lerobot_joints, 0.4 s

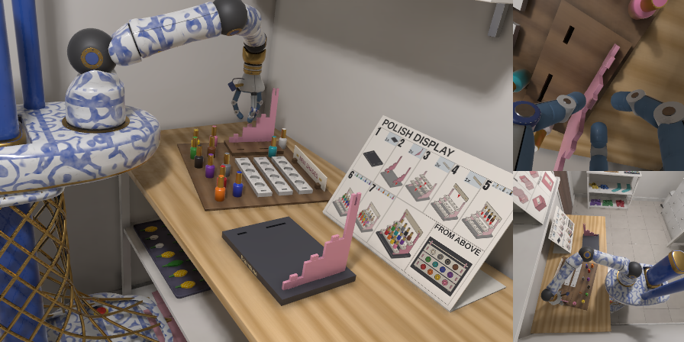R joints -164 -70 -119 78 -61 68 -26, 595 160 112, 0 1 -100, 22 97 1, 30, tips 0 -23 147, 20 11 146, -20 12 146. Torso joints 588. Base. Camera -201 -1143 626, 50 76 -42, 86 -51 10
{"j1.pos": -163.9, "j2.pos": -69.6, "j3.pos": -119.4, "j4.pos": 78.0, "j5.pos": -61.4, "j6.pos": 67.7, "j7.pos": -26.4, "grip.pos": 21, "thumb_x.pos": 0.0, "thumb_y.pos": -23.0, "thumb_z.pos": 146.6, "index_x.pos": 19.9, "index_y.pos": 11.3, "index_z.pos": 146.4, "middle_x.pos": -19.7, "middle_y.pos": 11.8, "middle_z.pos": 146.2, "t1.pos": 588.5, "forward.pos": 0.0, "left.pos": 0.0, "turn_left.pos": 0.0}

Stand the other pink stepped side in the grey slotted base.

{"j1.pos": -164.0, "j2.pos": -75.9, "j3.pos": -116.8, "j4.pos": 73.6, "j5.pos": -67.1, "j6.pos": 69.4, "j7.pos": -27.6, "grip.pos": 21, "thumb_x.pos": 0.0, "thumb_y.pos": -22.8, "thumb_z.pos": 146.6, "index_x.pos": 20.1, "index_y.pos": 11.3, "index_z.pos": 146.4, "middle_x.pos": -19.8, "middle_y.pos": 11.8, "middle_z.pos": 146.1, "t1.pos": 588.2, "forward.pos": 0.0, "left.pos": 0.0, "turn_left.pos": 0.0}
